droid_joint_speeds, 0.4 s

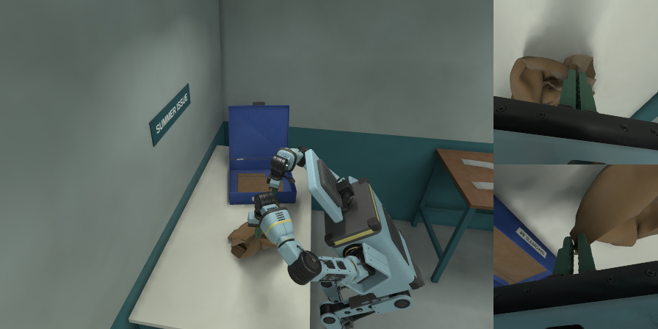R joints 153 29 -81 95 -70 108 -104, 499 -126 222, 10 -1 -100, 11 99 0, 8. L joints 159 35 -91 88 -69 103 156, 540 185 231, 11 0 -99, 98 17 11, 3. Torso joints 243. Base. Camera 426 1208 1292, 13 -82 -55, -99 -16 1

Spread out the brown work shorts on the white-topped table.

[0.14, 0.18, 0.04, 0.00, -0.02, 0.09, -0.32, 0.95, 0.17, 0.08, 0.05, 0.14, 0.02, 0.04, 0.26, 0.99, 0.000, 0.000, 0.000, 0.000]
